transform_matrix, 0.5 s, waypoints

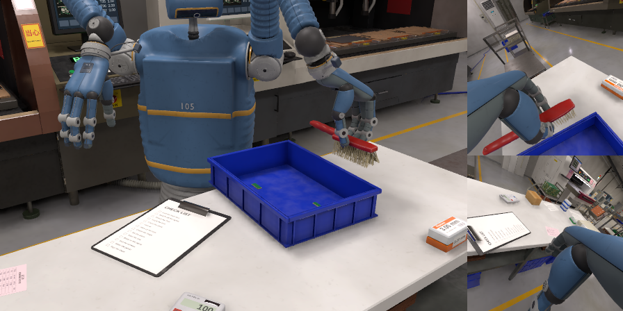R 572 -158 197, 0 0 -100, 100 0 0, 154, tips 26 -17 196, 37 167 198, 7 168 200, -22 168 194. L 478 601 184, 18 4 -98, 60 -80 8, 32, tips 28 -46 197, 37 -104 199, 7 -104 199, -22 -102 194. Camera 1810 494 676, -91 -17 -39, -18 98 -1
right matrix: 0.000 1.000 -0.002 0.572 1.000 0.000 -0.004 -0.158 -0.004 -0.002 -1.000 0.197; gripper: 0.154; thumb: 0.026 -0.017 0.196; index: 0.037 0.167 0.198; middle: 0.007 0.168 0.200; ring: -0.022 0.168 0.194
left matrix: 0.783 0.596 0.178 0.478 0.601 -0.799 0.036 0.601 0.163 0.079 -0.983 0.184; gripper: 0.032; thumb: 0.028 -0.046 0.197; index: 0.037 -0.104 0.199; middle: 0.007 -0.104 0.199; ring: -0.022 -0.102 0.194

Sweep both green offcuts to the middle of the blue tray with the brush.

right matrix: 0.000 1.000 -0.001 0.571 1.000 0.000 -0.001 -0.158 -0.001 -0.001 -1.000 0.198
left matrix: 0.940 0.337 0.055 0.578 0.312 -0.913 0.262 0.534 0.139 -0.230 -0.963 0.179; gripper: 0.017; thumb: 0.027 -0.070 0.190; index: 0.037 -0.088 0.195; middle: 0.007 -0.096 0.196; ring: -0.022 -0.097 0.192
